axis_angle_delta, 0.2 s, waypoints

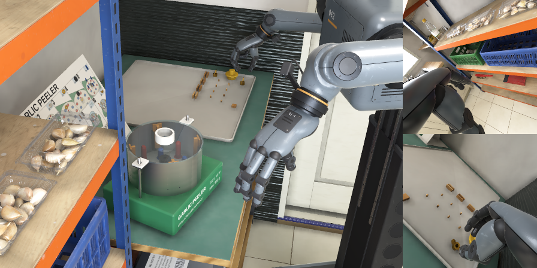R 190 -623 78, 0 0 -100, 97 -24 0, 27, tips 17 24 124, 25 69 125, 6 68 124, -13 40 67. L 427 431 384, 0 -1 -100, -87 -50 1, 96, tips 17 13 122, 29 -106 123, 6 -107 125, -18 -107 121. Base. Camera 690 1153 958, -16 -83 -54, -98 17 3

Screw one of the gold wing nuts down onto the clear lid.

right position: 0.1 -0.2 -4.0; rotation: 0.00 0.01 1.00 6.0; thumb: 0.0 0.0 0.0; index: 0.0 0.1 0.0; middle: 0.0 0.0 0.0; ring: 0.0 0.0 0.0
left position: 0.1 0.0 0.0; rotation: -0.05 0.44 -0.90 0.1
base: 0.0 0.0 0.0
